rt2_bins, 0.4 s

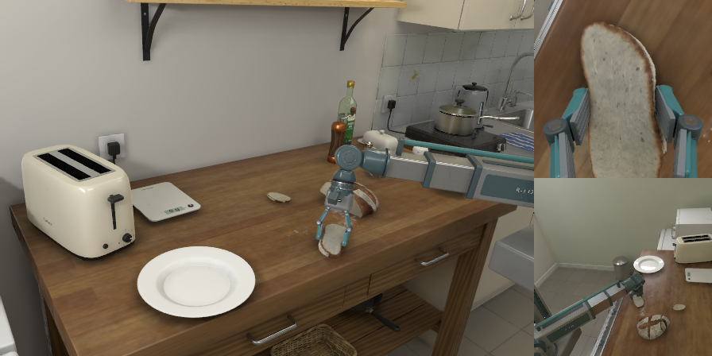R 431 543 21, -19 28 -94, 83 56 0, 59. Base. Camera -351 1373 684, 73 -55 -40, -58 -81 6

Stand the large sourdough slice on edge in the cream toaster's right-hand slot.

0 84 151 127 129 128 120 101 128 128 128
